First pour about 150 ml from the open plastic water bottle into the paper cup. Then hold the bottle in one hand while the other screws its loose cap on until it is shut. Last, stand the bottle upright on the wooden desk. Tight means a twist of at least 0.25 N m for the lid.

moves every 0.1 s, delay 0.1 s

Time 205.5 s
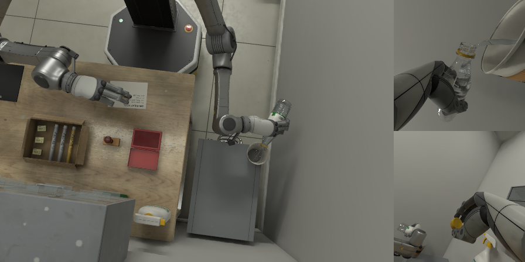C581 R444761315575562475555422472023t515529634i526570635m507568635r489546560e318775373 L579843308563568537423550540038t514479634i525429634m507421636r489416631e523821387

Rt502518495 L499496501501500500500t503469492
Rt502518495 L499496501501500500500t503469492
Rt502518495 L499497501501500499500t503469492
Rt502518495 L499497501501500499500t503469492
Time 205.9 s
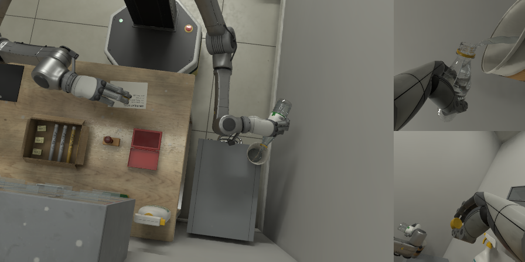C581 R444761315575562475555422472023t515529634i526570635m507568635r489546560e318775373 L579843308564567538423550540038t514479634i525429634m507421636r489416631e523821387

Rt502518495 L499497501501500500500t503469492
Rt502518495 L499497501501500500500t503469492
Rt502518495 L499497501501500499500t503469492
Rt502518495 L499496500501500499500t503469492
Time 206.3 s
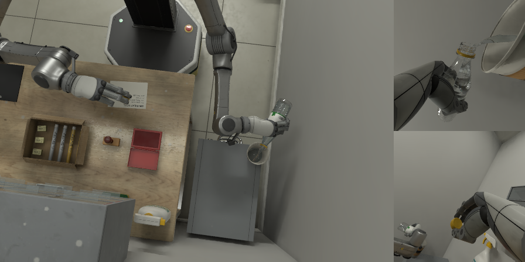C581 R444761315575562475555422472023t515529634i526570635m507568635r489546560e318775373 L579842308564566539424550541038t514479634i525429634m507421636r489416631e523821387

Rt502518495 Lt503469492
Rt502518495 L499497501501500500500t503469492
Rt502518495 L499497501t503469492
Rt502518495 L500497501501500499500t503469492
